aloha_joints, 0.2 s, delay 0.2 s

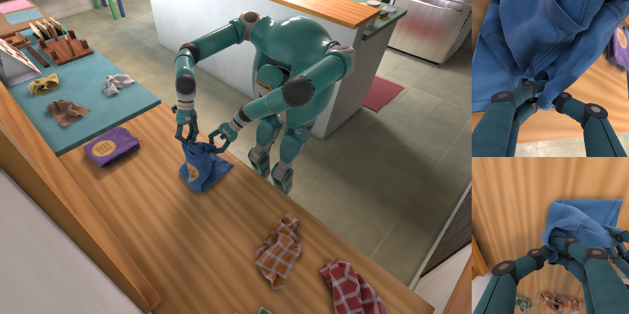R joints 82 32 -57 75 -110 84 50, 588 -40 967, 26 15 -95, -96 -7 -27, 0, tips 0 -5 142, 12 8 145, -12 7 144. L joints 104 32 -119 111 -158 44 70, 475 -29 858, 57 -37 -73, 9 -86 51, 0, tips 0 2 140, 12 -9 145, -12 -6 144. Torso joints 486. Base. Camera 1003 665 1761, -47 -48 -74, -71 70 0
[1.813, 0.556, -2.069, 1.931, -2.755, 0.776, 1.220, 0.00, 0.000, 0.002, 0.140, 0.012, -0.009, 0.145, -0.012, -0.006, 0.144, 1.433, 0.562, -0.990, 1.304, -1.923, 1.462, 0.877, 0.00, 0.000, -0.005, 0.142, 0.012, 0.008, 0.145, -0.012, 0.007, 0.144, 0.486, 0.000, 0.000, 0.000]

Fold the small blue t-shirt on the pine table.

[1.776, 0.599, -2.047, 1.949, -2.761, 0.768, 1.197, 0.00, 0.000, -0.015, 0.130, 0.012, 0.010, 0.135, -0.012, 0.010, 0.135, 1.433, 0.560, -0.990, 1.302, -1.923, 1.462, 0.876, 0.00, 0.000, 0.016, 0.129, 0.012, -0.010, 0.136, -0.012, -0.011, 0.135, 0.487, 0.000, 0.000, 0.000]
